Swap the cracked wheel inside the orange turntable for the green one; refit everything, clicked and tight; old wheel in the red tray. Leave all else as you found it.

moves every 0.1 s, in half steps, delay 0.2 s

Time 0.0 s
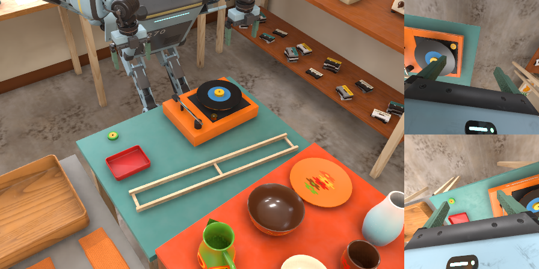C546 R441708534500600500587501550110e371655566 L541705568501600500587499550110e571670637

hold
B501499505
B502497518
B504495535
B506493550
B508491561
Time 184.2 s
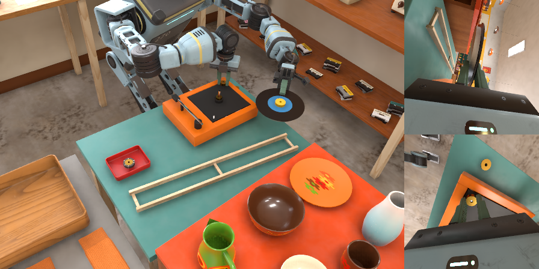C546 R525747554500600500590500456022e455698524 L577731517473502404499400499013e569720643

R502500502500612500500
R504500502500612500500
R504500502502612500500
R504500502500610500500e498486502
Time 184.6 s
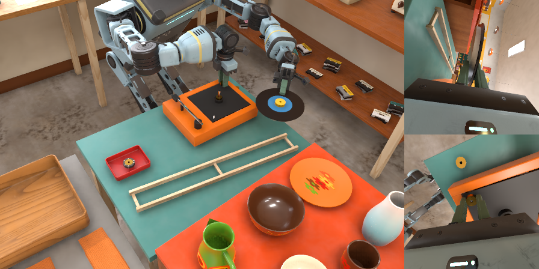C546 R525747555500600500528500404022e455695524 L577731517473502404499400499013e569720643

R504500502500610500500
R504500500500612498500
R504500500500612498500
R504500500500612500500e498480504
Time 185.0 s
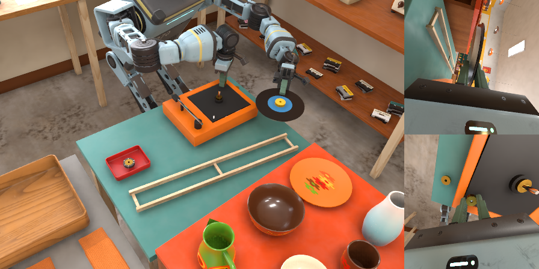C546 R525747555500600500448500415022e455693525 L577731517473502404499400499013e569720643

R504500500500610500500
R502500500500610500500
R502500500500610500500
R502500500500610500500
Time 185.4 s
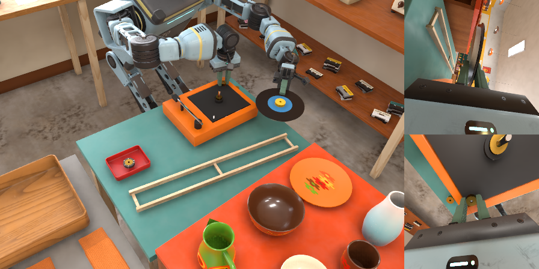C546 R525747555500600500402500482022e455689525 L577731517473502404499400499013e568720643

R502500500500602500510
R502500500500566500509
hold
hold
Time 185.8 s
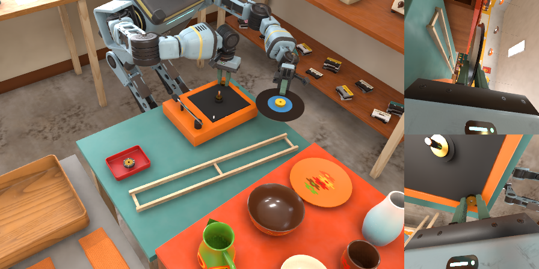C546 R525747555500600500414500550028e455688526 L577731517473502404499400499013e569720643

R498498500500492500500
R500498500500454500500e502498502
R500500500500412500500
R500500500500392500500
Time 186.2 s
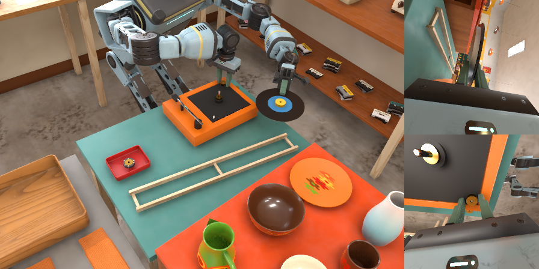C546 R525747555499600500416500554031e455688526 L577731517473502404499400499013e569720643

R498500500500388498500
R498500500500390498500
R500500500498390500500e500508498
R500500500498390500500
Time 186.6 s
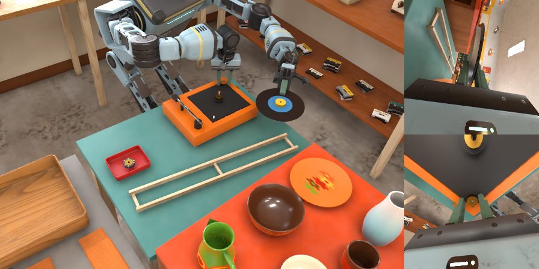C546 R525747555500600500401500487031e455690525 L577731517473502404499400499013e569720643

R500498502500390500500
R500500500500388500500
R500500500500388500500
R498500500500390500500e498504498
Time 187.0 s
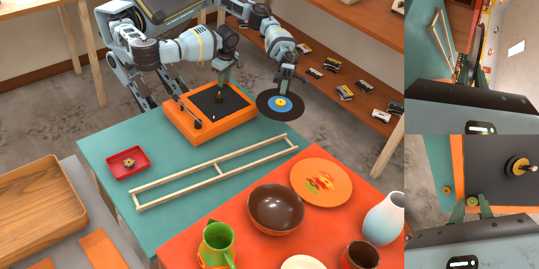C546 R525747555500600500443500418031e455693525 L577731517473502404499400499013e569720643

R500500500500390498500
R500500502500390498500
R500500502500388500500
R498500500500388500500
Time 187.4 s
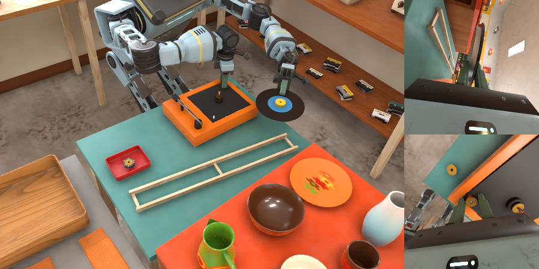C546 R525747555501600500523500403031e455695524 L577731517473502404499400499013e569720643

R500498500500390500500
R500500500500390500500e504504502
R500500502500388500500
R498500502500390498500
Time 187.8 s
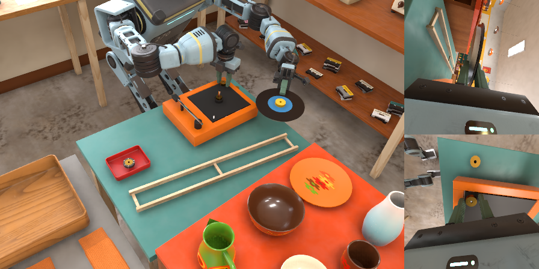C546 R525747555500600501588500452031e455698524 L577731517473502404499400499013e569720643

R498502500500390500500
R500500500498390500500
R500498500498388498500e504502502
R500500500500388500500
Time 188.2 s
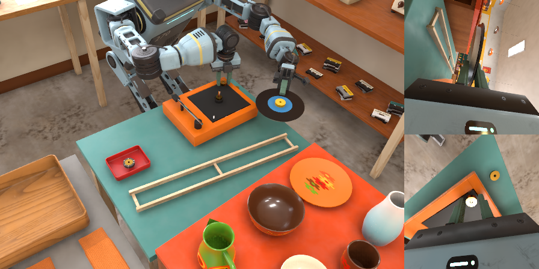C546 R525747555500600501591500542031e456701524 L577731517473502404499400499013e568719643

R498500500500390500500
R500500502500390500500
R500500500500396500500e500500500
R500500500500434500500
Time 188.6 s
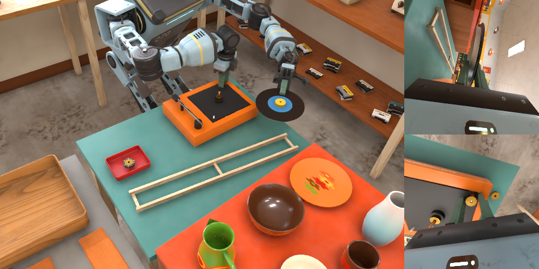C546 R525747555500600500539500592031e456702524 L577731517473502404499400499013e569720643

hold
hold
R500500500500500500469
hold
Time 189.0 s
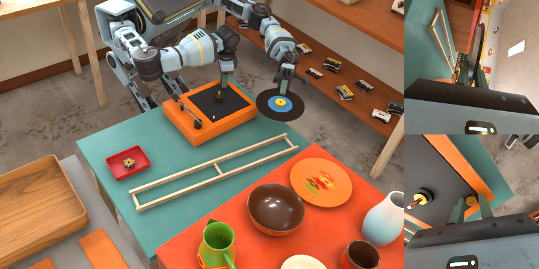C546 R525747555499600500490500600031e456702524 L577731517473502404499400499013e569720643

hold
hold
hold
hold
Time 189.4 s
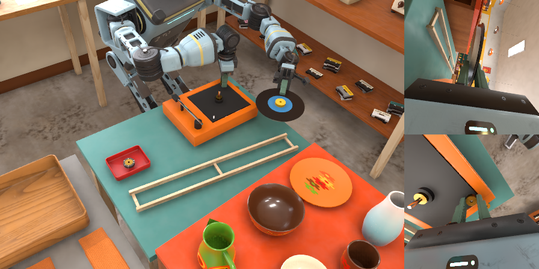C546 R525747555499600500490500599024e456702524 L577731517473502404499400499013e569720643

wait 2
R498498500500546500500
R498498500500594500500
R498498502500610500500
R498498502500610500500
R500498502500610500500e498490500
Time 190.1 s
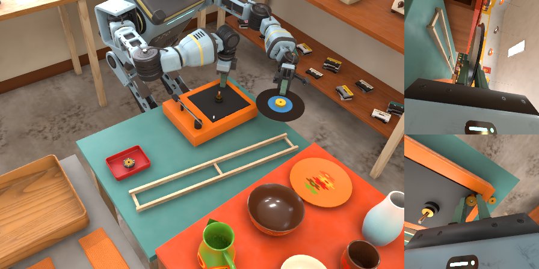C546 R525747555500600500544500590024e456701524 L577731517473502404499400499013e569720643

R500498502500610500500
R500498504500610500500
R500498504502610500500e498488500
R500498504502610500500
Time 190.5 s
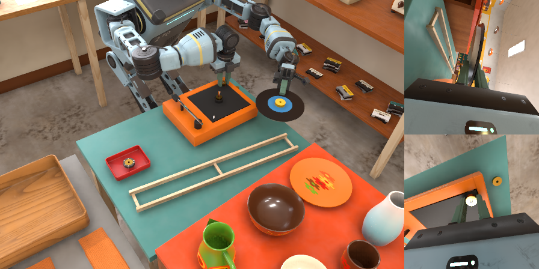C546 R525747554500600500593500538024e455700524 L577731517473502404499400499013e569720643

R502498504502612500500
R502498504500612500500
R502498504500610500500e498486502
R504498504502610500500
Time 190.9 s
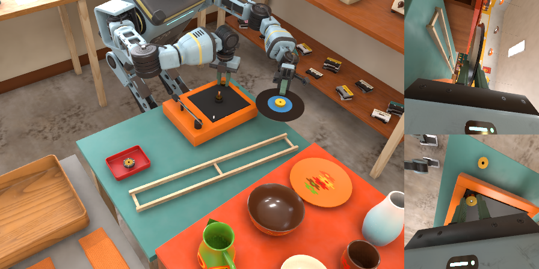C546 R525747554500600500585500447023e455698524 L577731517473502404499400499013e569720643

R504498504502610500500
R504498502502612500500
R504498502500612498500e500482504
R504498502500610498500
